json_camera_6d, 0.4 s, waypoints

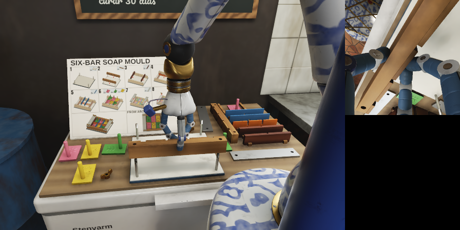R 16 72 631, 0 91 41, -13 -40 91, 16, tips 0 -26 146, 5 10 141, -6 10 140. Base. Camera 1336, 1 -89 -46
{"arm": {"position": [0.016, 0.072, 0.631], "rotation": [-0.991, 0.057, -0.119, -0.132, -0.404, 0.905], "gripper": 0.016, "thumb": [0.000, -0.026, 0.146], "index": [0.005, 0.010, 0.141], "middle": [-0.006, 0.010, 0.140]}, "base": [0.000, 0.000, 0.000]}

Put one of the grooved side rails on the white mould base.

{"arm": {"position": [0.016, 0.079, 0.635], "rotation": [-0.990, 0.063, -0.126, -0.141, -0.422, 0.896], "gripper": 0.001, "thumb": [0.000, 0.007, 0.127], "index": [-0.002, -0.014, 0.128], "middle": [0.000, -0.014, 0.129]}, "base": [0.000, 0.000, 0.000]}
